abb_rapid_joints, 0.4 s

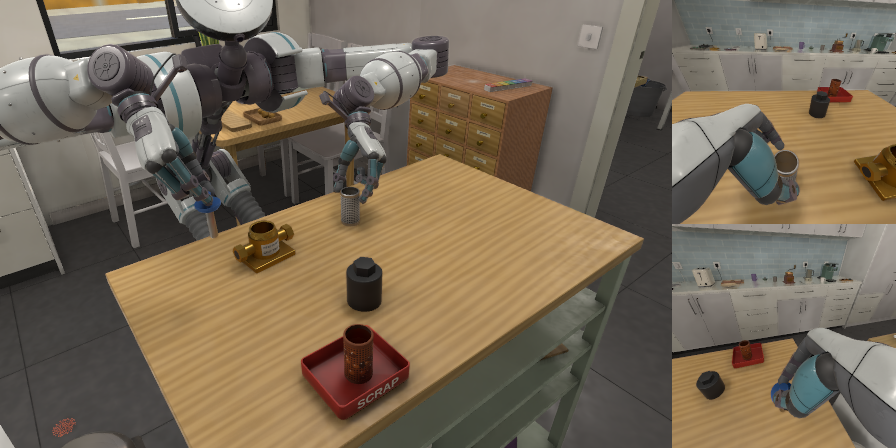R joints 9 94 49 130 73 -75 95, 640 -385 1084, 31 39 -87, 77 -64 -1, 3, tips 23 39 153, 25 70 155, 9 56 79. L joints 131 53 -94 137 51 -60 109, 620 4 936, 3 -54 -84, -100 -4 0, 39, tips 21 -17 153, 21 -98 155, 8 -55 93. Torso joints 294. Camera 1337 -715 1463, -63 58 -52, 69 72 -3
T_ROB_R: MoveAbsJ [8.7,94.2,49.4,130.0,72.6,-74.7,94.8], vmax, fine, tool0;
T_ROB_R: g_MoveTo 3.5;
T_ROB_R: Set_thumb [22.6,38.8,153.0];
T_ROB_R: Set_index [24.6,69.6,155.0];
T_ROB_R: Set_middle [8.8,55.7,78.7];
T_ROB_L: MoveAbsJ [131.0,52.6,-94.3,136.5,51.0,-60.3,109.5], vmax, fine, tool0;
T_ROB_L: g_MoveTo 38.9;
T_ROB_L: Set_thumb [21.3,-17.1,153.2];
T_ROB_L: Set_index [21.5,-98.2,154.8];
T_ROB_L: Set_middle [8.0,-54.5,92.5];
Set_torso [293.7];

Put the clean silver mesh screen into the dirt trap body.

T_ROB_R: g_MoveTo 0.0;
T_ROB_R: Set_thumb [25.9,56.0,147.9];
T_ROB_R: Set_index [27.4,52.8,148.9];
T_ROB_R: Set_middle [8.8,54.9,78.9];
T_ROB_L: g_MoveTo 23.4;
T_ROB_L: Set_thumb [21.4,-28.6,153.0];
T_ROB_L: Set_index [22.8,-86.1,154.7];
T_ROB_L: Set_middle [7.8,-54.5,92.8];
